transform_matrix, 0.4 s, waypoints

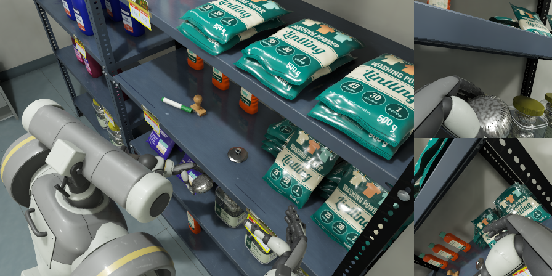R 464 -271 1190, 25 97 -7, 94 -26 -24, 81, tips 13 -10 103, 18 89 104, 3 90 105, -11 90 102, -24 88 86. L 592 108 772, 19 -80 -57, -96 -1 -30, 74, tips 12 3 105, 18 -84 106, 3 -84 105, -10 -80 102, -24 -80 90. Camera 174 -446 1741, 43 54 -73, 78 -63 0
right matrix: 0.247 0.937 0.246 0.464 0.012 -0.257 0.966 -0.271 0.969 -0.236 -0.075 1.190; gripper: 0.081; thumb: 0.013 -0.010 0.103; index: 0.018 0.089 0.104; middle: 0.003 0.090 0.105; ring: -0.011 0.090 0.102; little: -0.024 0.088 0.086
left matrix: -0.230 -0.955 0.187 0.592 -0.599 -0.013 -0.801 0.108 0.767 -0.296 -0.569 0.772; gripper: 0.074; thumb: 0.012 0.003 0.105; index: 0.018 -0.084 0.106; middle: 0.003 -0.084 0.105; ring: -0.010 -0.080 0.102; little: -0.024 -0.080 0.090

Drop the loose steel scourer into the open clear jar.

right matrix: 0.246 0.938 0.245 0.464 0.012 -0.256 0.967 -0.271 0.969 -0.235 -0.075 1.190
left matrix: -0.299 -0.903 0.309 0.667 -0.641 -0.050 -0.766 0.080 0.706 -0.427 -0.564 0.757; gripper: 0.059; thumb: 0.013 -0.015 0.107; index: 0.018 -0.073 0.107; middle: 0.003 -0.079 0.105; ring: -0.010 -0.076 0.102
